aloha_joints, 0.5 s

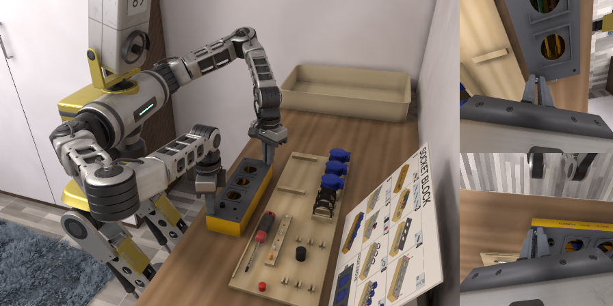R joints 99 40 -99 124 -86 83 -113, 341 -118 70, 0 0 -100, -27 96 0, 6. L joints 114 38 -120 107 -76 71 123, 424 157 70, 0 0 -100, -87 49 0, 7. Torso joints 321. Base. Camera 675 -836 707, -31 80 -51, 94 34 -4
[1.991, 0.660, -2.087, 1.874, -1.319, 1.245, 2.140, 0.07, 1.736, 0.707, -1.735, 2.172, -1.500, 1.452, -1.965, 0.06, 0.321, 0.000, 0.000, 0.000]

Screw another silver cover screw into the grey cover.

[1.932, 0.687, -2.006, 1.871, -1.356, 1.303, 1.034, 0.00, 1.767, 0.702, -1.762, 2.172, -1.486, 1.434, -0.893, 0.00, 0.319, 0.000, 0.000, 0.000]
